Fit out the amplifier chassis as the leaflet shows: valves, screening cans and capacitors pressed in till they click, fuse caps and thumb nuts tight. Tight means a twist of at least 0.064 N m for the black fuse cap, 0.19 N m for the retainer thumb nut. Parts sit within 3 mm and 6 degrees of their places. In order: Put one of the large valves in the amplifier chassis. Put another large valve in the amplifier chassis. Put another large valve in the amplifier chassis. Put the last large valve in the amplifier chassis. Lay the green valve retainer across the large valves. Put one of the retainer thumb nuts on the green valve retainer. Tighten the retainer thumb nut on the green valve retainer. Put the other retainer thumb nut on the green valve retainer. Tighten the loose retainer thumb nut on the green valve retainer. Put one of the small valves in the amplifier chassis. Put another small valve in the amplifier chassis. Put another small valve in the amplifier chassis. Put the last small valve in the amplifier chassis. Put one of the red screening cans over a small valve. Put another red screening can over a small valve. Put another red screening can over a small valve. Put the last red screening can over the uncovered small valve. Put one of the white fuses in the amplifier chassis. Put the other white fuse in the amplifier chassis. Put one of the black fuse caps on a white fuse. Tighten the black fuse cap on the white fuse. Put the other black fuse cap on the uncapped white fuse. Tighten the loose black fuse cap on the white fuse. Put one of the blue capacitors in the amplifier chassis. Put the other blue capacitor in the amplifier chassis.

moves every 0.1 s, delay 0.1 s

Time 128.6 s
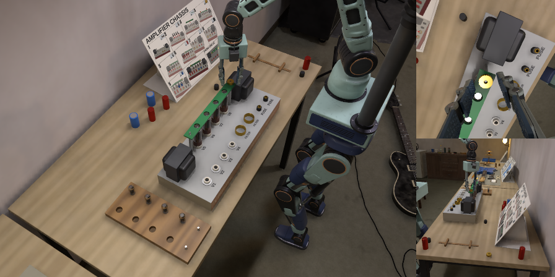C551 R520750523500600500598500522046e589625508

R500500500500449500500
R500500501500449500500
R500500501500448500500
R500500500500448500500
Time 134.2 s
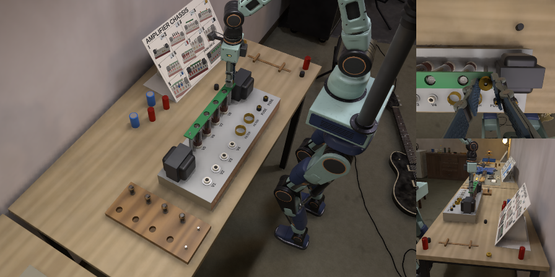C551 R520750523500600500525500597025e590625519

R501498500500553500500
R501498500500554500500
R501498500500554500500
R501498500500554499500
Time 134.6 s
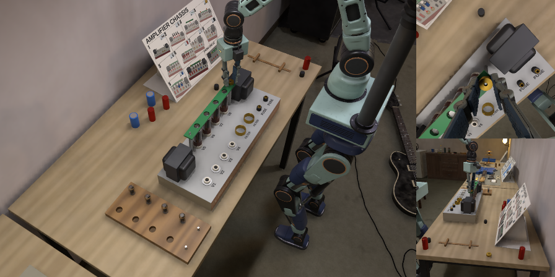C551 R520750523499600500593500538025e590625516

R501498500500554500500
R501498500500554500500
R501498500500554500500
R500497500500555500500
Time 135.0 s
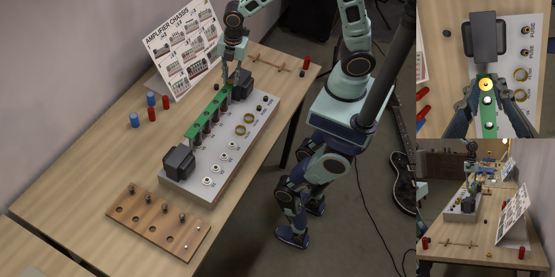C551 R520750523500600500594500467025e589625512

R500497500500554500500
R500497500500554500500
R500498500500554500500
R500498500499552500500
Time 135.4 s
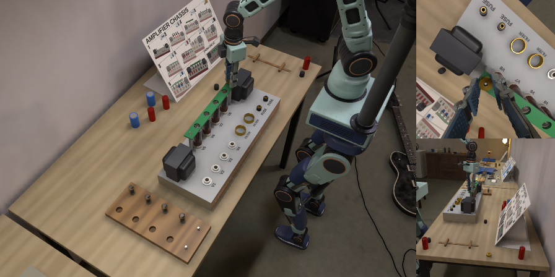C551 R521750523500600501529501404025e589625509

R500497500499535500500
R500497501500514500500
hold
hold
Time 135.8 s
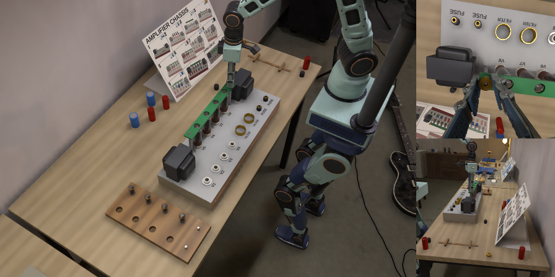C551 R521751523500600500488500401025e589625507

R500497501500500500521
hold
hold
hold
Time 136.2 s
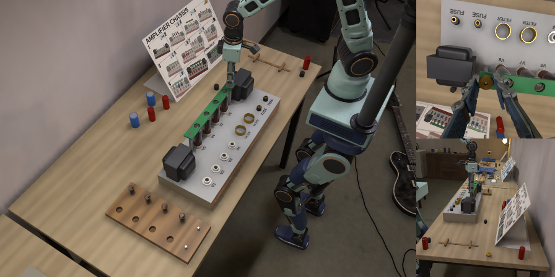C551 R520750524499600500487500401037e589625507

hold
hold
R501501499500499499500
R500501499500482500500
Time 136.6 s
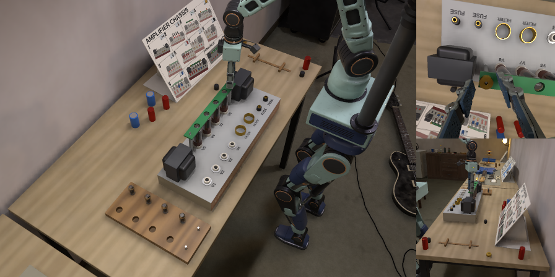C551 R521750524500600500488500401046e589625507

R499500500500461500500
R500500501500451500500
R500500500500449500500
R500500500500448500500
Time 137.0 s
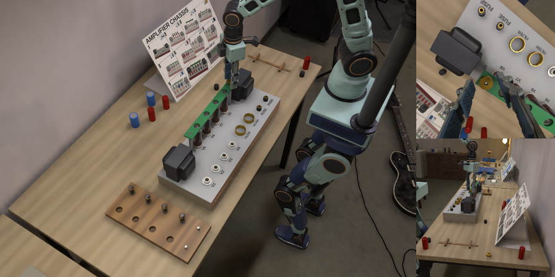C551 R521750523500600500544500410046e589625509

R500500500500448500500
R500500500500448500500
R500500499500448500500
R500500500500449500500
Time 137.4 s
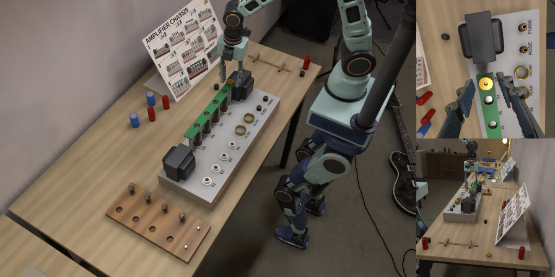C551 R520750523500600500595500469046e589625512

R500500500500448500500
R500500500500448500500
R500500500500448500500
R500500500500449499500
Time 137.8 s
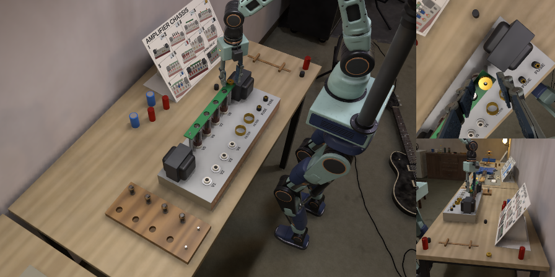C551 R520750523500600501593500537046e590625515

R500500500500449499500
R500500500500448500500
R501500500500448500500
R500500500500449500500
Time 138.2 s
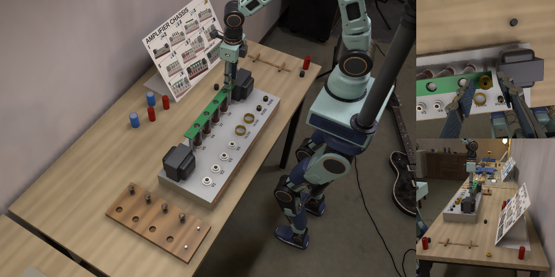C551 R520750523500600500529500596046e590625518

R500500500500448499500
R500500500500449499500
R500500500500449500500
R500500500499449500500
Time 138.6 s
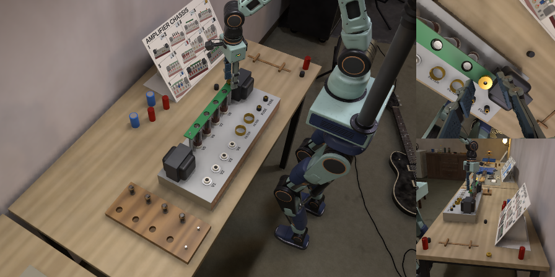C551 R520750523500600500452500588046e590625521

R500500500500449499500
R500501500500448500500e500502513
R500501500500448500500
R500500501500449500500
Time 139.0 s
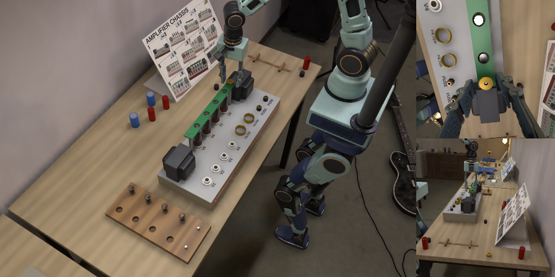C551 R520750523500600500404500528046e591626525

R500500500500448499500
R500500500500448499500
R500500500499449499500
R500500500499449500500
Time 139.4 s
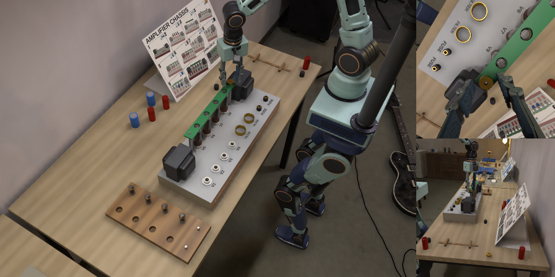C551 R520750523500600500413500451046e591627530

R500501500500448500500
R500501500500448500500
R500500500500448499500
R501501500500449499500e500511525
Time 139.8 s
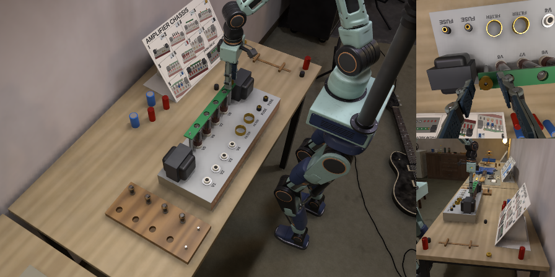C551 R520750523500600500474500404046e591629537

R500501499499450499500e499520541
R500500501499466499500e500519535
R499500502500488500500
R500500499500498500500
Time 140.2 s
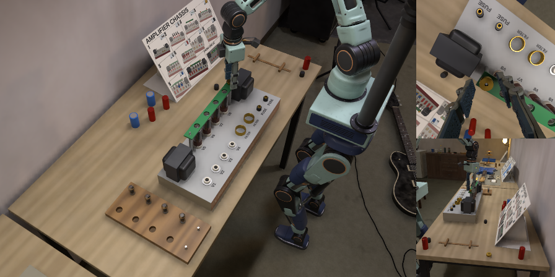C551 R520750523500600500533500405046e591635550

hold
hold
R500500500500501500468
hold
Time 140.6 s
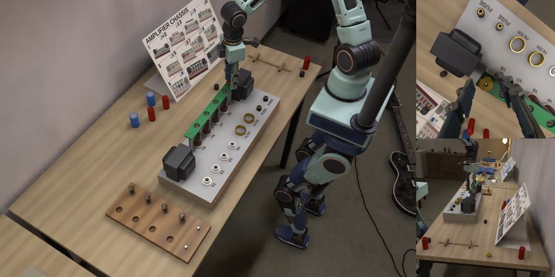C551 R520750523500600500533500406046e591636551

hold
hold
hold
hold
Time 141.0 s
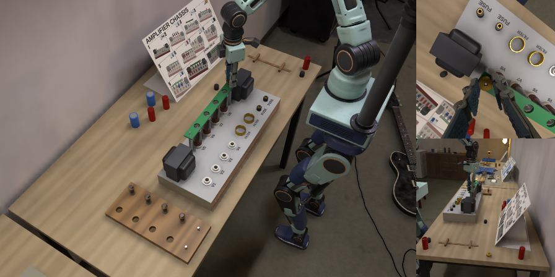C551 R520750523500600500532500405025e591636550

R500500500500501500500
R500501500500518500500e500502504
R500501500501541501500
R500500500501552501500
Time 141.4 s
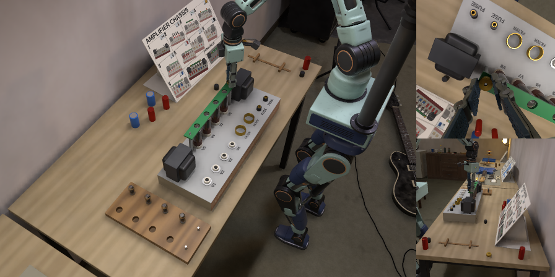C551 R520750522500600500513500401024e591636551

R500500501501554501500
R500500501501554501500
R500500501501555500500
R500500501501555500500
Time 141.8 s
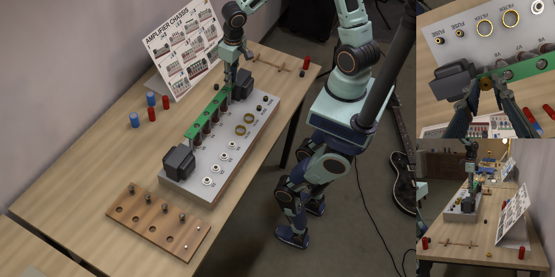C551 R520750522500600499436499423024e591631542

R500500501501555500500
R500499502501554500500
R500499502501554500500
R501499502502554500500
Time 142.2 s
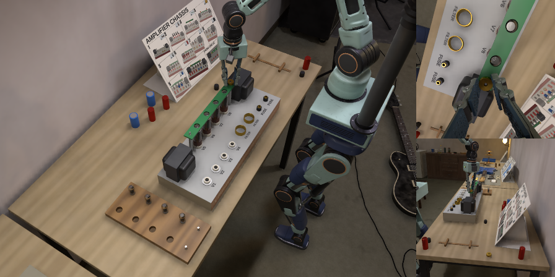C551 R520750522500600499401500486024e591628534

R501499502502554500500
R501499502501555500500
R501499502501555500500
R502499502501554500500
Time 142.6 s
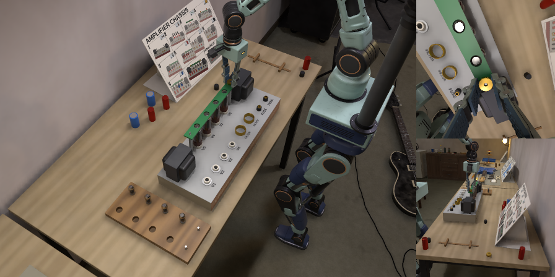C551 R520750522500600499430500572024e591627528

R502498501501554500500
R502498501501554500500
R502498501501554500500
R502498501501554500500
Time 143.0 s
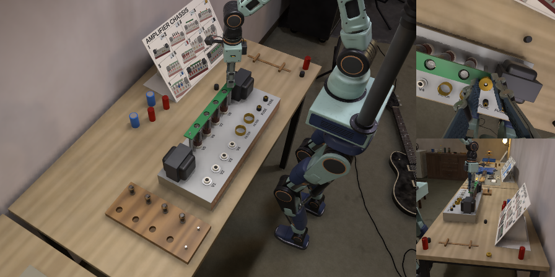C551 R520750523500600500505500600024e590626523

R502498500501555500500
R502498500501554500500
R502498500500554500500
R501498499500554499500
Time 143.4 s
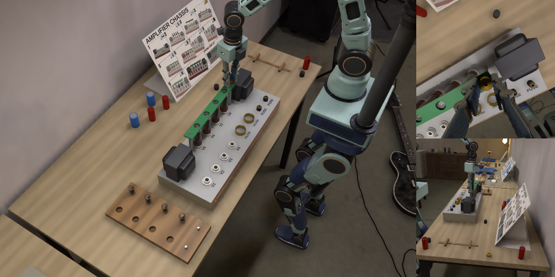C551 R520751523499600500578500563024e590625519

R501498499500554499500
R501498499500554500500
R501498499500554500500
R500498499500554500500
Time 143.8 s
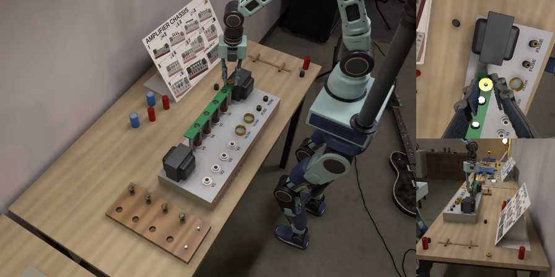C551 R520751523500600500599500485024e590625515

R500498499500554500500
R500498499500554500500
R500498499500554500500
R499498499500554500500
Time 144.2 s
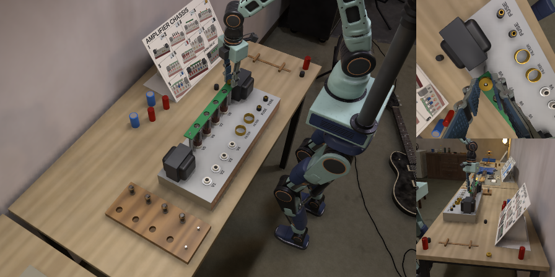C551 R521751523500600500556500417024e589625512

R499498500500553500500
R499498500500536500500
R499498500500514500500
hold
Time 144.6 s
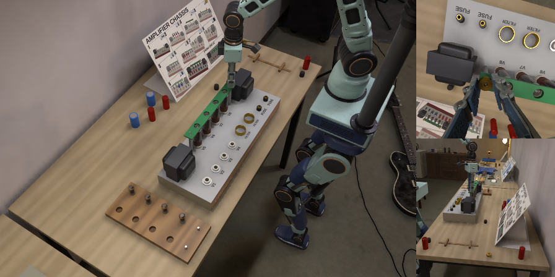C551 R521751523500600501496501400024e589625509

hold
R499498501500499500521
hold
hold
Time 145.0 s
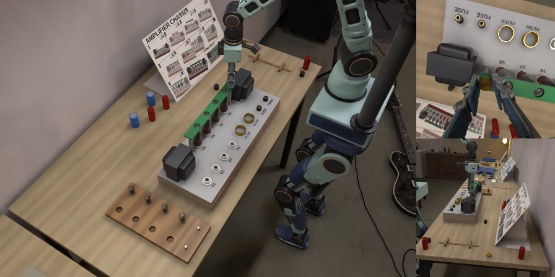C551 R520751523500600501495501400030e589625509

hold
hold
hold
R500500500500492500500
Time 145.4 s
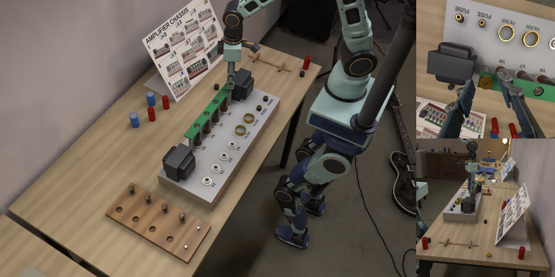C551 R520750523500600501496501400046e589625509

R500500500500472500500
R500500500500455500500
R500500500500449500500
R500500500500449500500
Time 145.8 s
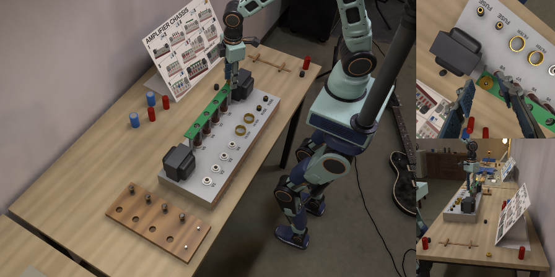C551 R520750523500600501543501410046e589625510

R500500499500449500500
R500500500500448500500
R500500500500448500500
R500500500500449500500
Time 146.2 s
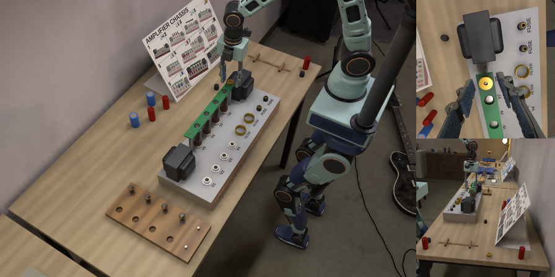C551 R520750523500600501594501467046e589625513

R501500500500449500500
R501500500500448499500
R500500500500449499500e500501511
R499500500500449500500
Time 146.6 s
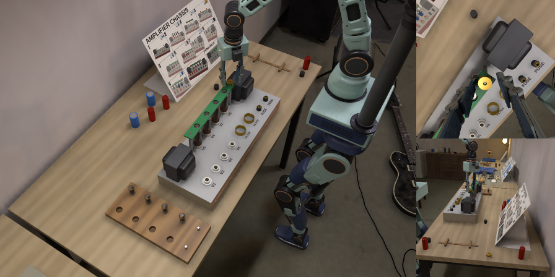C551 R521750523500600501590500544046e590625516

R500500501499449500500
R501500500500449499500
R500500500500449500500
R499500500500449500500
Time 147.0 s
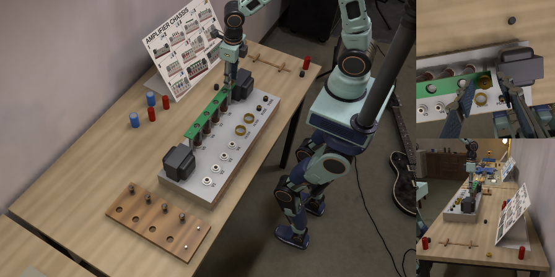C551 R521750523500600500542500591046e590625520

R500501500500449500500
R500501500500449499500
R500500500500449499500
R500500500500449500500
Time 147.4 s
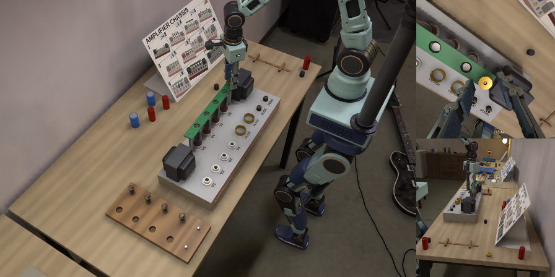C551 R520750523500600500456500590046e590626524

R500500500500448500500e501502514
R500500500500449499500
R500500500499449499500
R500501499499448500500
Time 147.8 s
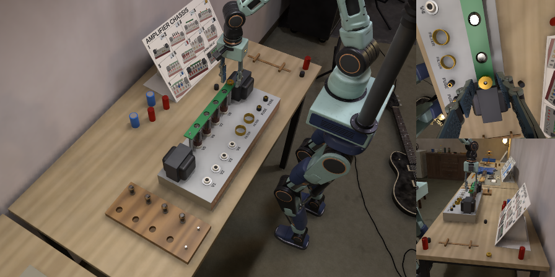C551 R520750523500600500405500533046e591627529

R500500500500448500500
R500500501500449499500
R500500500500449499500
R500501500500449500500
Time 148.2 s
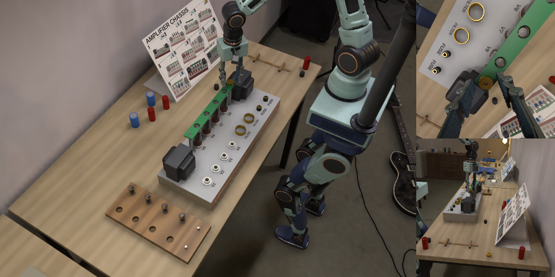C551 R520750523500600500410500456046e591628535

R500501500499449500500
R500501500499448499500
R500500500500448499500e500511523
R500500500500449499500
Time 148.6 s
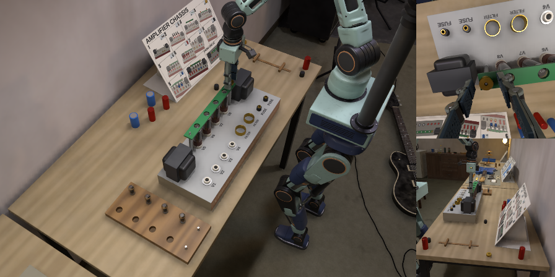C551 R520750523500600500469500405046e591631543

R501501500499449499500e499517530
R500501500499457499500e499523536
R500501501500478500500
hold
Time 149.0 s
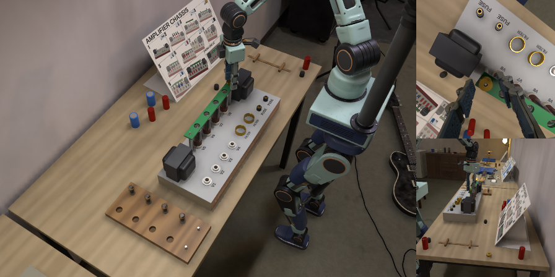C551 R520750523500600500535500406046e591639556

R500500499500500500500
hold
R500500500
R500500499500500500468
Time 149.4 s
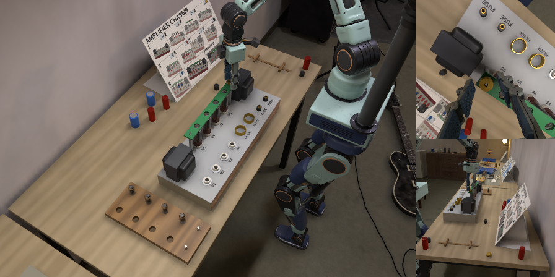C551 R520750523500600500537500407046e591640557

hold
R500500500
hold
hold
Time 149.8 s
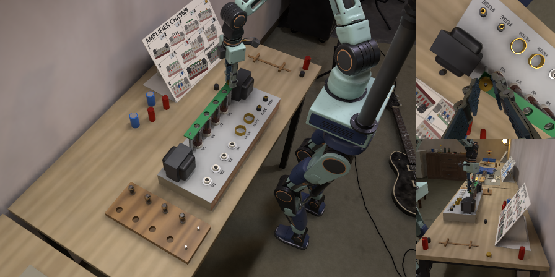C551 R520750522500600500537500407025e590640557

hold
R500500500500509500500e500504506
R500500500500530500500e501501502
R500499501500547501500
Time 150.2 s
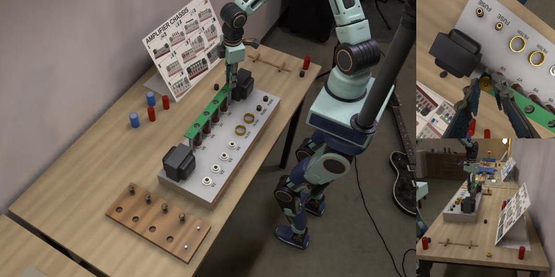C551 R520750522500600500526500403024e590641558

R500499501501553501500
R500499501501554501500e501481471
R500499501501553501500
R500499501502553500500
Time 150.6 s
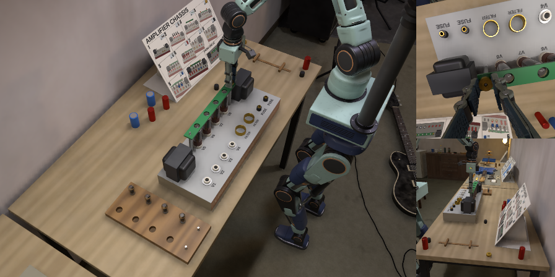C551 R520750522500600499448499414024e591635550

R500499501502553500500
R501499502501554500500
R501498502501554500500
R501498502501554500500
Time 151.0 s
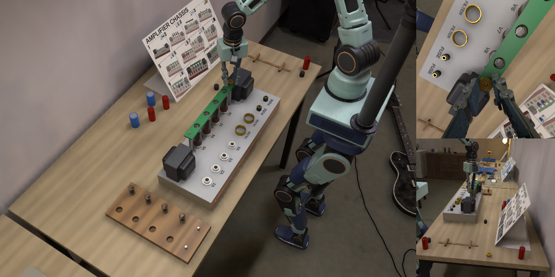C551 R520751522500600499402500479024e591630540

R501498502502554500500
R501498502502553500500
R502498502501554500500
R502498502501554500500
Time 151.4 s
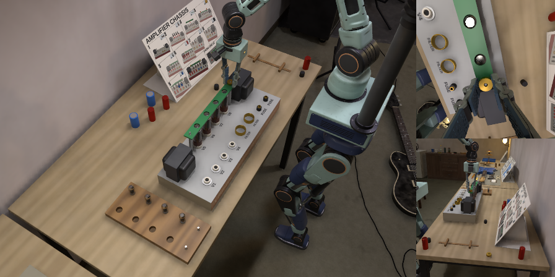C551 R520751522500600500418500558024e590628532

R502498502501554500500
R502498501501554500500
R502497501501553500500
R502497501501553500500
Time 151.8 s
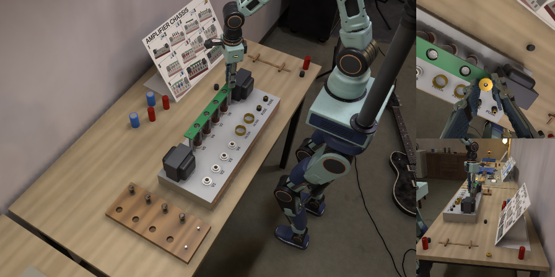C551 R520751523500600500486500599024e590626526

R502497501501554500500
R502497500501554500500
R502497500500554500500
R502497500500554500500
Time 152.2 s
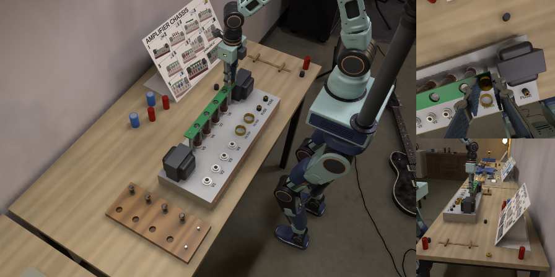C551 R520751523500600500563500578024e590626522

R502497500500554500500
R502497500500553500500
R501497499500553500500
R501497499500553500500
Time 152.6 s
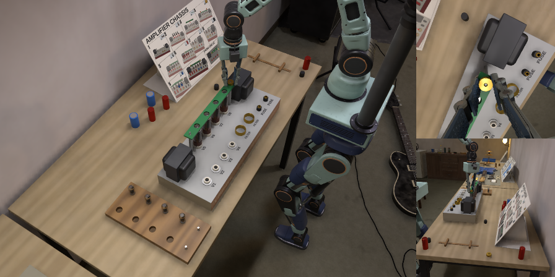C551 R520751523500600500600500506024e589625518

R501497499500554500500
R501497499500554500500
R501497499500554500500
R500497500500546500500
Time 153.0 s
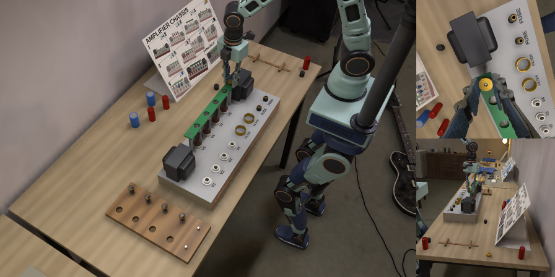C551 R521751523500600500573500432024e589625514

R500497500500525500500
hold
hold
R501497500500513500500
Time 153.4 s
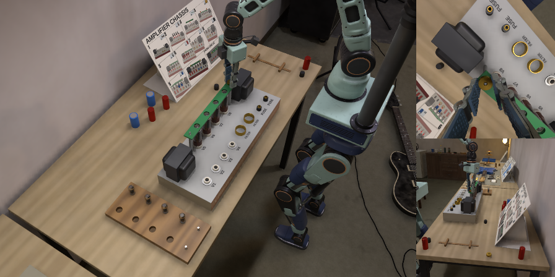C551 R520751523500600500549500413024e589625513

R501497500500525500500
R500497500500528500500
R498497499500526500500
R498497500500516500500
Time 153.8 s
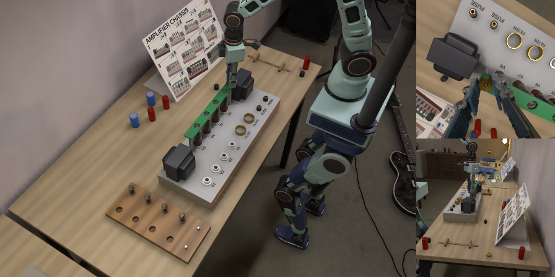C551 R521751523500600500522500402024e589625511

hold
R499497500
hold
R499497500500502500520
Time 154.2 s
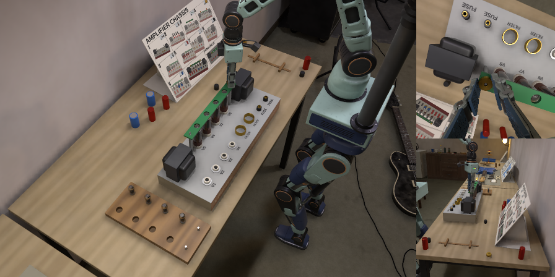C551 R521751523500600500509500400024e588625511

hold
hold
hold
R501499500500498500500
